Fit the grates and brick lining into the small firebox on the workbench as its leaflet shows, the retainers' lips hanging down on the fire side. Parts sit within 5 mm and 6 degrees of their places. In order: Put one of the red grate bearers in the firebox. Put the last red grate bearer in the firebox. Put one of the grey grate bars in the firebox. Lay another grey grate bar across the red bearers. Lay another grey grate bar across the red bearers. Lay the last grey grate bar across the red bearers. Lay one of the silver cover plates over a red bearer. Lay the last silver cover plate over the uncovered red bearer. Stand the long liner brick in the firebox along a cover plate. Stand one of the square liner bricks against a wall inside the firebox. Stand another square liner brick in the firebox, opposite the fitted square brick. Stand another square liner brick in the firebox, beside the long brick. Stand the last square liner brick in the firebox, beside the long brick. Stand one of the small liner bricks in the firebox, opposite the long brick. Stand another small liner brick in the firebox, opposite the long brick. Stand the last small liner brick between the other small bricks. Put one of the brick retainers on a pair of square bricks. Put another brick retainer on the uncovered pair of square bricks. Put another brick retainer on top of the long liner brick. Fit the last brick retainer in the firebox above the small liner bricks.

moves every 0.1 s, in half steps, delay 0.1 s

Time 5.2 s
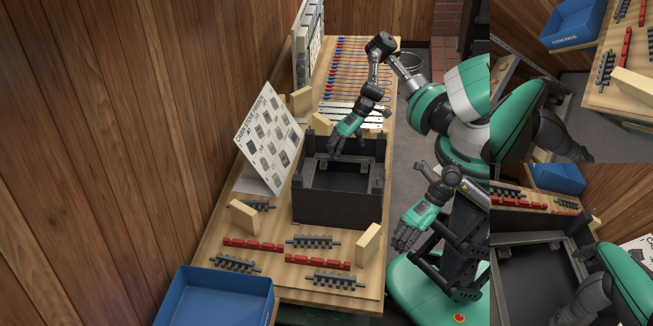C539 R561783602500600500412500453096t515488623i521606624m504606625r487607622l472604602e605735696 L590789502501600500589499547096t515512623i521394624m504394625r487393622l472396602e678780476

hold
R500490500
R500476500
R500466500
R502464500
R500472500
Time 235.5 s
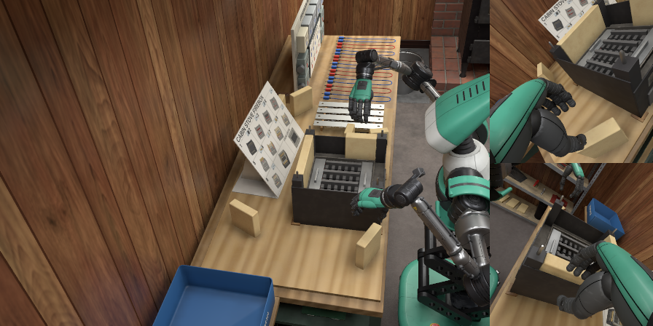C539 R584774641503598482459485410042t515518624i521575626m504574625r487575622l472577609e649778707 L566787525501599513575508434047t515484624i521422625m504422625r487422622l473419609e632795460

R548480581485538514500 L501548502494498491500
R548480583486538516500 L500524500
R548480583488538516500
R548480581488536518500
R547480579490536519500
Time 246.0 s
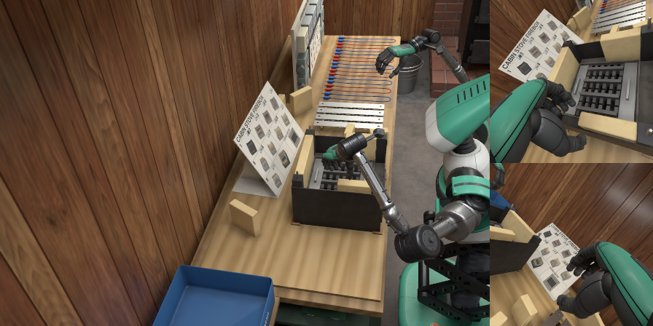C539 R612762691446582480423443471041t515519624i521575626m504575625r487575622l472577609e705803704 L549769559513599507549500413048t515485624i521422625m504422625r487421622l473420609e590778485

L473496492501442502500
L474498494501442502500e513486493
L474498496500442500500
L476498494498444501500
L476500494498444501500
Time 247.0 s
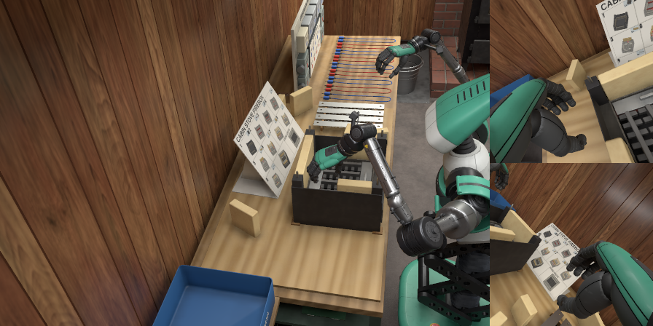C539 R612761691446582480423443471041t515519624i521575626m504575625r487575622l472577609e705803704 L535769557500599513600500495048t515485624i521422625m504422625r487421622l473420609e591772487

L474498496500442500500e488474532
L474500496500442500500e487474536
L474498496500442500500e495462536
L474500496498444501500e502454539
L476498496498448501500e504454540
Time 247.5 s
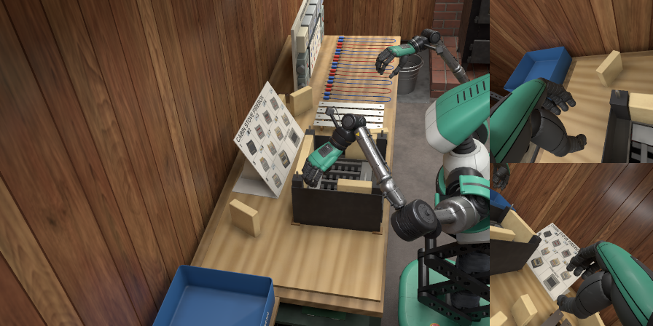C539 R612761691446582480423443471041t515519624i521575626m504575625r487575622l472577609e705803704 L527769555494599512588500547048t515485624i521422625m504422625r487421622l473420609e588764495

L481500497500454500500e504462538
L483498498500464500500e500474533
L487498497500472500500e497484528
hold
L500500500498496501500
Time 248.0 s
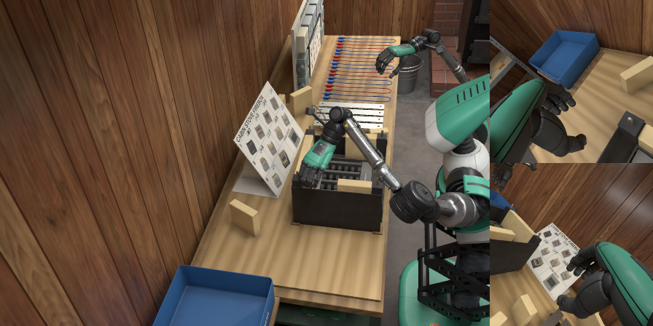C539 R612762691446582480423443471041t515519624i521575626m504575625r487575622l472577609e705803704 L523769555491599509567500574048t515485624i521422625m504422625r487421622l473420609e589756504

hold
L500500500500500500500
hold
B505500500
B514500500
B523500500
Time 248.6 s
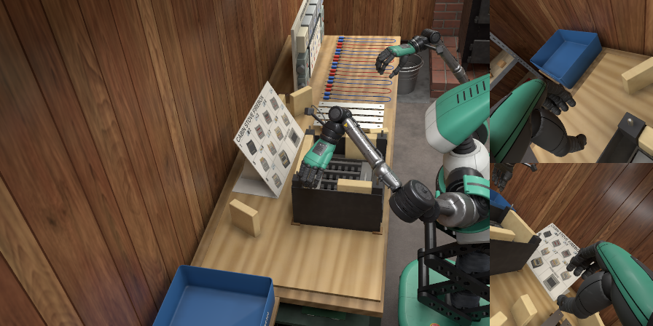C539 R611761691446582480424442471041t515519624i521575626m504575625r487575622l472577609e702803705 L522768555490599508567500574048t515485624i521422625m504422625r487421622l473420609e586755506

B529500500
B532500500
B533500499
B530500499
B524500500
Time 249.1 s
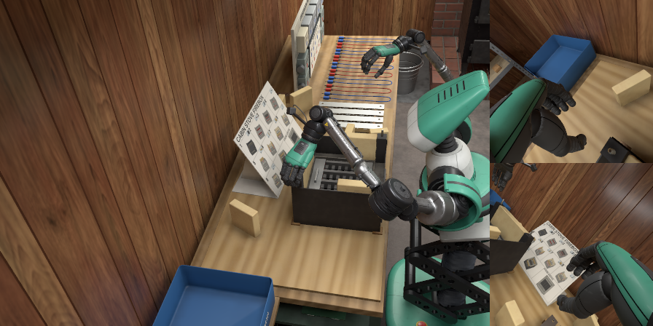C539 R596762695446582480423443471041t515519624i521575626m504575625r487575622l472577609e690803708 L507769559491599508567500574048t515485624i521422625m504422625r487421622l473420609e574755509

B515500500
hold
hold
hold
hold
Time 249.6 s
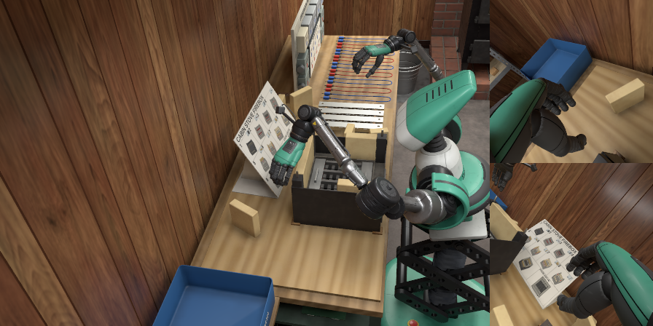C539 R590762696446582480423443471041t515519624i521575626m504575625r487575622l472577609e683803710 L501769561491599508567500574048t515485624i521422625m504422625r487421622l473420609e567755511

hold
hold
hold
hold
L488510501
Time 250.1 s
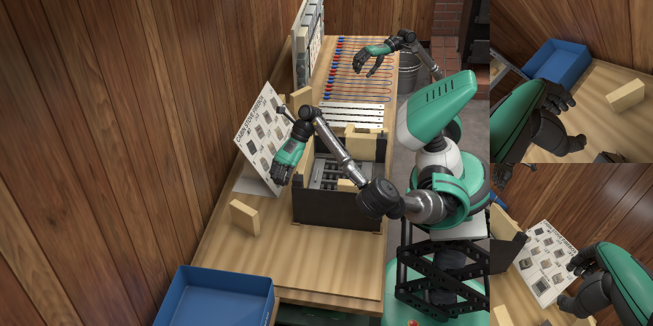C539 R590762697446582480423443472041t515519624i521575626m504575625r487575622l472577609e683803710 L501769561491599508567500574048t515485624i521422625m504422625r487421622l473420609e567755511

L472522503
L454536508
L443544511
L433552513
L425556513
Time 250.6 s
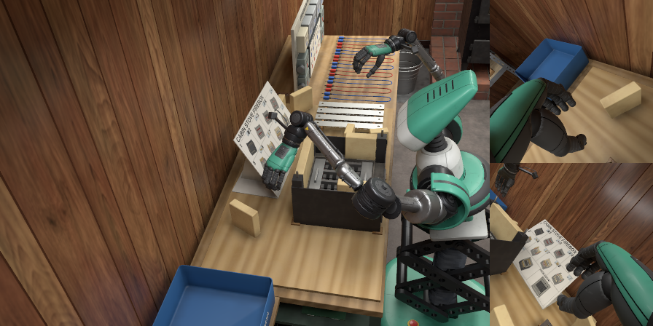C539 R590762696446582480423443472041t515519624i521575626m504575625r487575622l472577609e683803710 L492776562491599508567500574048t515485624i521422625m504422625r487421622l473420609e563758514

L423560514e475520540
L423560514
L429554514
L437548512
L449536509
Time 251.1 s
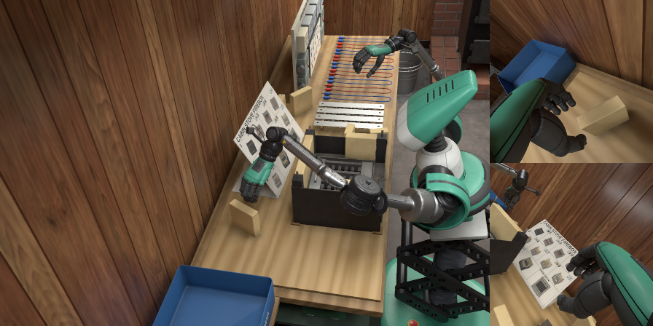C539 R590762696446582480423443472041t515519624i521575626m504575625r487575622l472577609e683803710 L473791566492599508567500574048t515485624i521422625m504422625r487421622l473420609e556765525

L463526508
L481514505
hold
hold
hold
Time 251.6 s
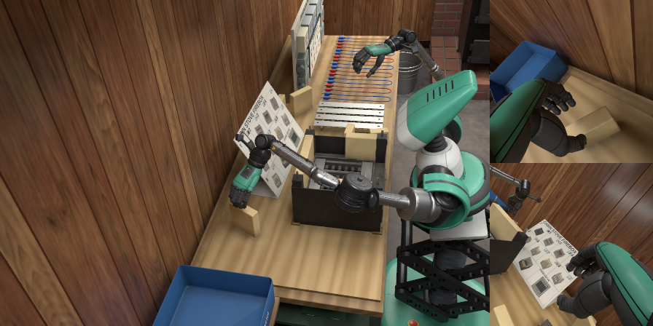C539 R590762697446582480423443472041t515519624i521575626m504575625r487575622l472577609e683803710 L465797567491599508567500574048t515485624i521422625m504422625r487421622l473420609e554769532

hold
hold
hold
L498498501
hold
hold
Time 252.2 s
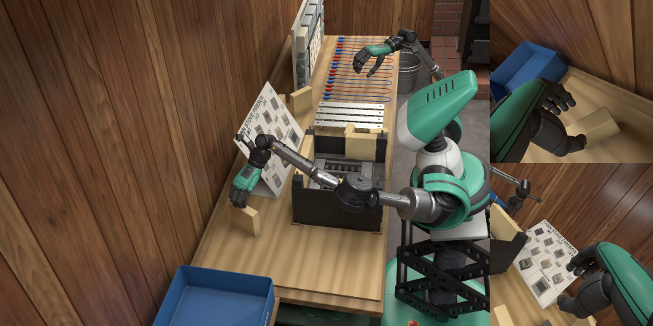C539 R590761696446582480423443472041t515519624i521575626m504575625r487575622l472577609e683803710 L464797567491599508567500574048t515485624i521422625m504422625r487421622l473420609e553769532

hold
L501526498500498500500t500494500i500505500m500505500r500505500l500504500
L500550494
L498562494i500505500r500505500l500504500e496518478
L499556496t500496500i500505500m500505500r500505500l499504500
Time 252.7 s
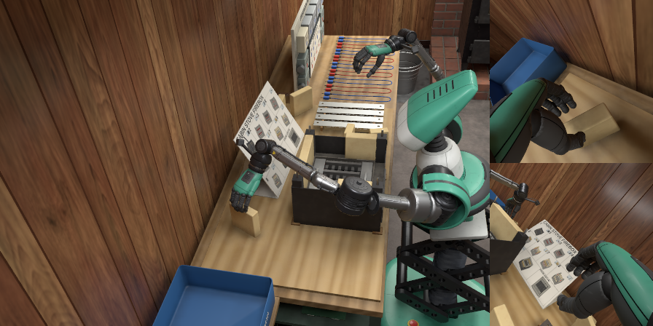C539 R590762697446582480423443472041t515519624i521575626m504575625r487575622l472577609e683803710 L464804567491599508566500575039t515480625i521426625m504426625r488426622l473423609e553771531

L501542498t500496500i500505500r500505500l499504500
L501524498t500496500i500505500m500505500r500505500l500505500
Lt500500499i500505500m500505500r500505500l500505500
L500502500t500501500i500505500r500505500l500505500
Lt500499500i500501500m500499500r500501500l500505500
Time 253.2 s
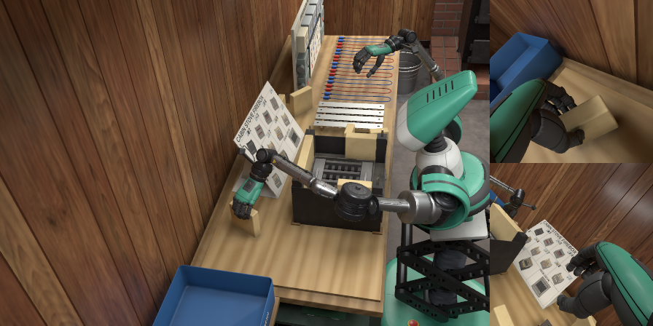C539 R590761696446582480423443472041t515519624i521575626m504575625r487575622l472577609e683803710 L464812566490599508566500575030t515478624i521433626m504432625r487433622l472430609e552773528

Lt501487498i500504499m500501500r500501499l500504500
Lt502475493i499509497m500504498r500503499
Lt503469489i499514495m501507497
Lt503471490l501503499
Lt503471490i500515495m500508497
Lm500508498r501505499
Ll500502500
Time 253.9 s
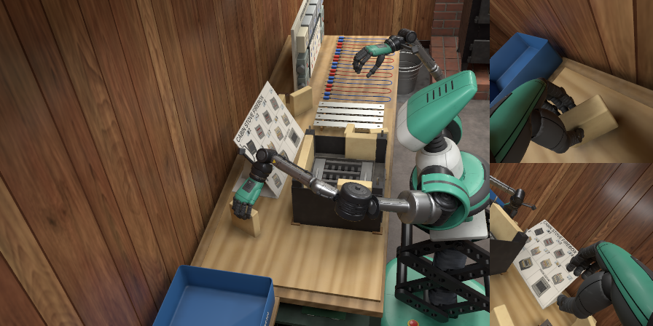C539 R590762696446582480423443472041t515519624i521575626m504575625r487575622l472577609e683803710 L464812566491599508567500575026t515475624i521434625m504433625r487433622l473433609e552774528

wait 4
L500494500
L500486500
L500472500
L502456499
L504430501
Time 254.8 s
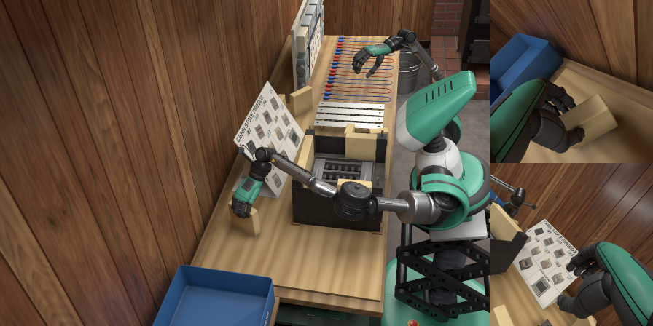C539 R590762696446582480423443472041t515519624i521575626m504575625r487575622l472577609e683803710 L464810566491599508566500575026t516475624i521433625m504433625r488434622l472434609e552773528

L504406501
L504388499500502500500e513460542
L504382499500506500500t500471490i499516495l501502500e518458547
L508380500501514502500e521458540
L515384500500522500500e523462533
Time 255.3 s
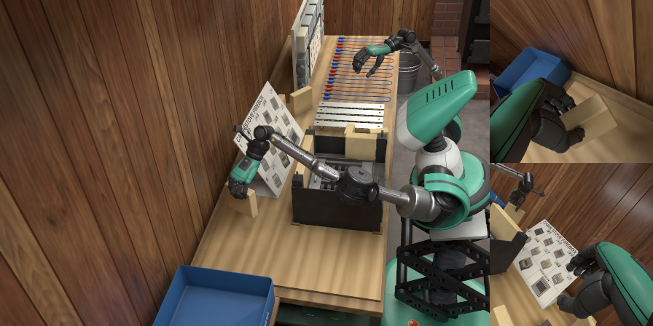C539 R590761696446582480423443471041t515519624i521575626m504575625r487575622l472577609e683803710 L464785566491599509569500573026t516475624i521433625m504433625r488434622l473435609e555765537

Re500500500 L522390498498532501500e524462514
L531396498499540502500e525462493
L537412499499546502500e523472469
L544420501501550502500e521474453
L549432499500554500500e521480445
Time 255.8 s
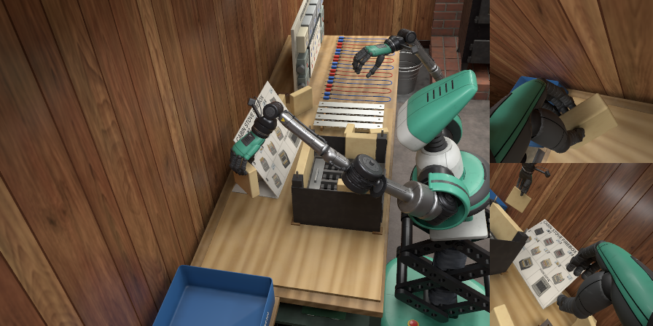C539 R590762697446582480423443472041t515519624i521575626m504575625r487575622l472577609e683803710 L471760567494599510589501545026t516475624i521433625m504433625r488434622l473435609e560756538

L551444499500556500500e518488444
L554456500501556502500e514494443
L552464501500556500500e514502449
L552472501500556500500e510508458
L552474501502556499500t499471490r500504499e511508462
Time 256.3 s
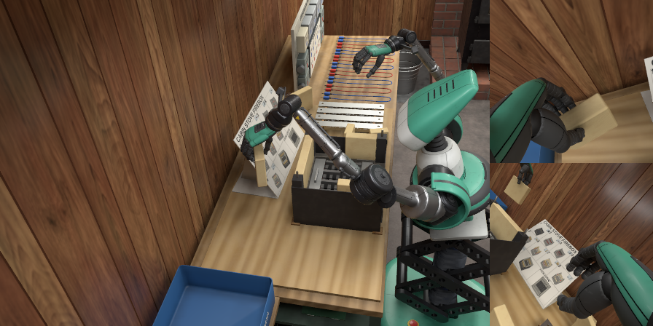C539 R590761696446582480423443472041t515519624i521575626m504575625r487575622l472577609e683803710 L484748567499599511600501496026t516475624i521433625m504434625r488434622l473435609e564753523

L554482500502556499500e506512467
L556480500500556500500e506508474
L556482502500558500500e502508483
L554482502501558498500e501508489
L554484502501556498500e499508496
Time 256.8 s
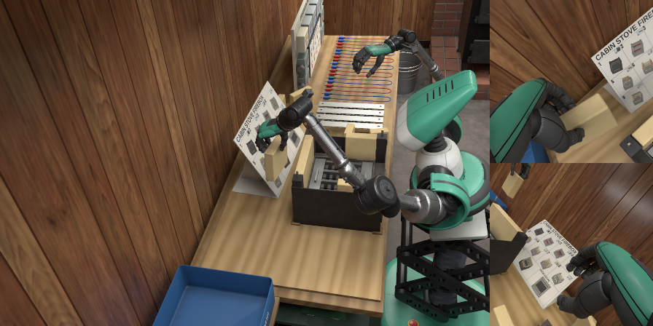C539 R590761696446582480423443472041t515519624i521575626m504575625r487575622l472577609e683804710 L498744567504599511584502446026t516475624i521433625m504433625r487434622l473435609e565755514

L554486502499556498500e500504500
L552486503500558500500e500504506
L552484503500558500500t498471490e499500511
L554488502499556498500e495502514
L554488502499556498500e496500516
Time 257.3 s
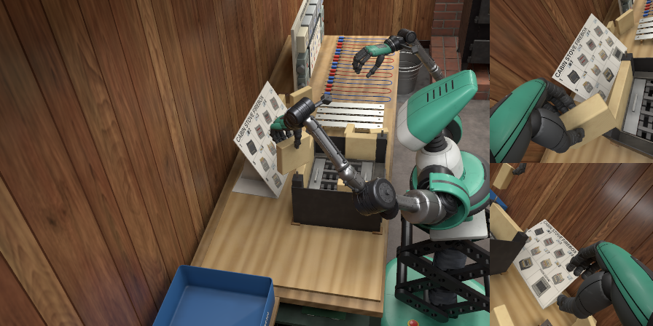C539 R590762696446582480423443472041t515519624i521575626m504575625r487575622l472577609e683803710 L512742567509599507546502411026t516475624i521433625m504433625r487434622l473435609e565757514

L554492502499558498500e496502518
L555498504499558498500e496504518
L555504504499556496500e500504508
L552512503499554496500e507500494
L542530503499546498500e505510478
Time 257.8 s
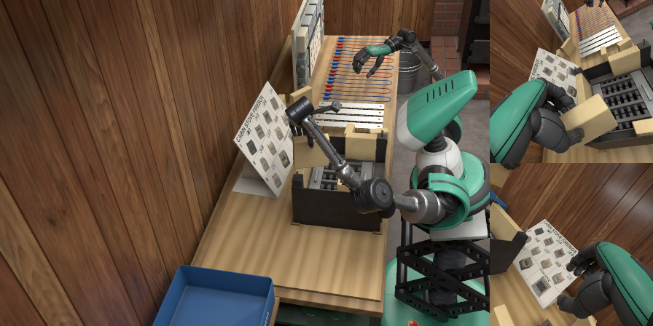C539 R590762697446582480423443472041t515519624i521575626m504575625r487575622l472577609e683804710 L526742568512599502496502400026t515475624i521433625m504433625r487434622l473435609e563757516

L531548500499534498500e496532470
L515554500499518498500e494538469
L504546501e497530472
L501526502e500516484
L502506501499500498500
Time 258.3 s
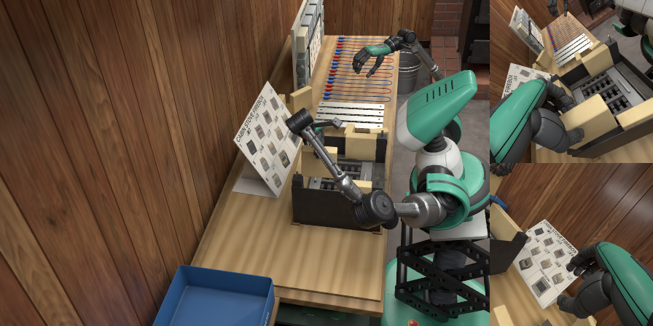C539 R590762696446582480423443472041t515519624i521575626m504575625r487575622l472577609e683804710 L531755568512599500476502403026t515475624i521433625m504433625r487434622l473435609e563764508

hold
hold
hold
hold
L497500503498504492500
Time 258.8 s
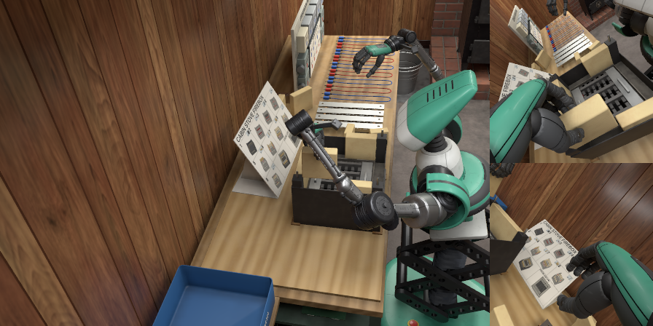C539 R590762696446582480423443471041t515519624i521575626m504575625r487575622l472577609e683803710 L531755568512599499475503403026t515475624i521433625m504433625r487434622l473435609e563764508

L492504508495506487500
L490506511494506485500
L494506510495506489500e495494522
L499510504497504495500e498494509
L502512499e501502496
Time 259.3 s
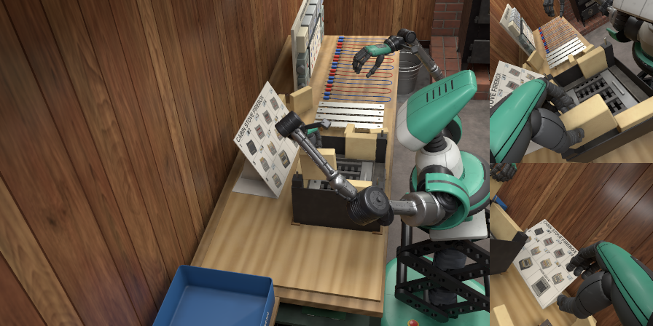C539 R590762697446582480423443472041t515519624i521575626m504575625r487575622l472577609e683803710 L529758570522597495471501404026t515475624i521433625m504433625r487434622l473435609e560764513

L498508499
L494500502
L502496501502500506500t498472490i500515495r501505498l500502499
L512498499503500512500
L517500495504500514500
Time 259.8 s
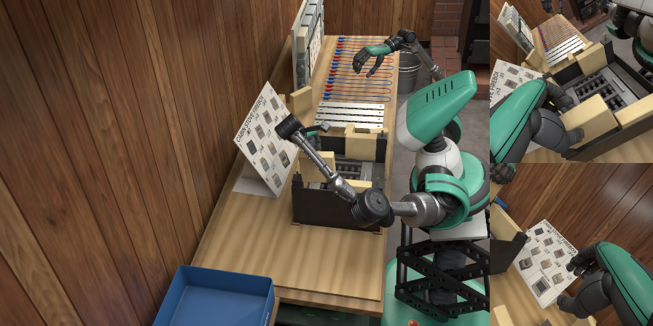C539 R590762697446582480423443472041t515519624i521575626m504575625r487575622l472577609e683804710 L529761570519598495471501404026t515475624i521434625m504434625r488434622l472435609e560765512

L514504496503500510500
L508502498t498471490i500515496r500504499l500501500
hold
hold
hold
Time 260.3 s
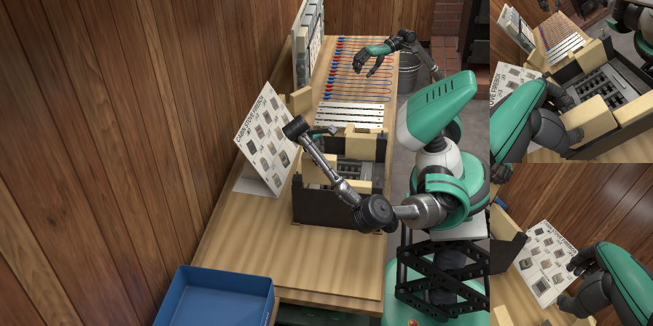C539 R590762696446582480423443472041t515519624i521575626m504575625r487575622l472577609e683804710 L531762569514599496471501404026t515475624i522434626m504433625r488434622l472434609e562767507

hold
hold
hold
L504492499
hold
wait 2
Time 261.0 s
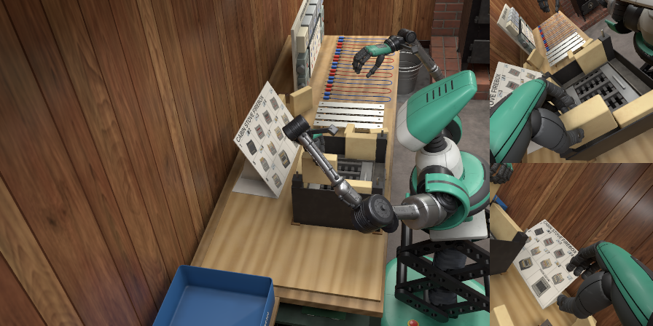C539 R590762696446582480423443472041t515519624i521575626m504575625r487575622l472577609e683804710 L531762569514599496471501404026t515475624i522434626m504433625r487434622l472434609e562767507

hold
L502508501
L502526501
L502544499
L501556498e510526466
L501560496
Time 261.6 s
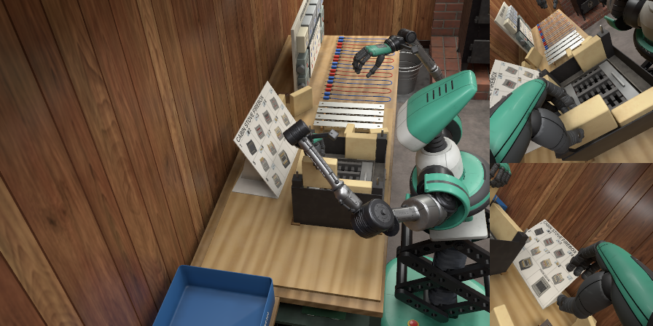C539 R590762696446582480423443472041t515519624i521575626m504575625r487575622l472577609e683804710 L531770569514599496471501404026t515475624i522434626m504433625r487434622l472434609e563771502

L501556496
L501544498
L501532498
L501522498
L501516498
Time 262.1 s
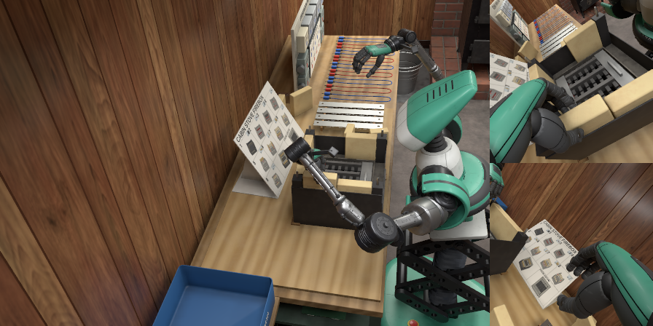C539 R590762697446582480423443472041t515519624i521575626m504575625r487575622l472577609e683804710 L531783569514599496471501404026t515475624i522434626m504433625r487434622l472434609e564777497

L502512499
L502510499
L502508499
L501504498
hold
